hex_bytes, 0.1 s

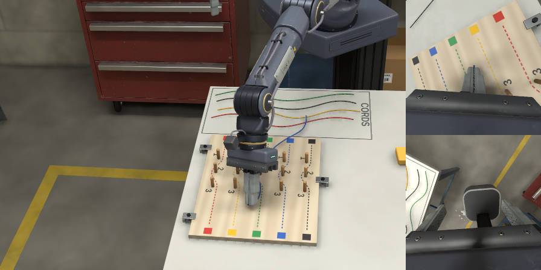R -69 917 1717, 0 100 0, -41 0 91, 110. L 19 1083 1082, -8 87 -49, -78 25 58, 1. Camera 1973, -5 63 77, 100 8 0

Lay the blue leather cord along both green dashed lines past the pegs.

8008008008008008000008277FF81081D82D8E9FFF
